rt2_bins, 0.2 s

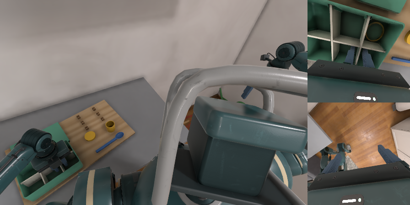R 330 -453 276, 0 0 -100, 0 -100 0, 110. L 273 397 53, -1 0 -100, 49 -87 0, 24. Base. Camera -34 143 725, 64 -22 -74, -24 -97 9

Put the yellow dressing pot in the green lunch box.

0 128 128 128 128 128 128 0 128 128 137 128 128 128 200 128 128 128
